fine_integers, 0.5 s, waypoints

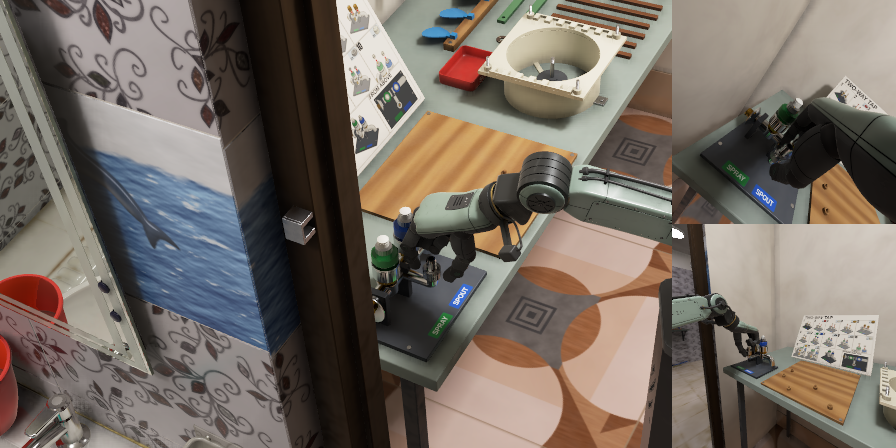R 127 444 89, 5 20 -98, 23 95 21, 21, tips 19 28 149, 20 84 150, 8 53 89, -13 48 80. Camera -1084 283 1347, 71 18 -68, 15 -98 -10
12691,44402,8896,3682,30728,3235,2113,1919,2819,14873,1973,8421,15002,808,5263,8921,-1348,4822,7961

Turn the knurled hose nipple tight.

12690,44412,8868,3708,30730,3227,1271,1932,3106,14881,2112,7527,15014,801,5281,8952,-1347,4822,7973
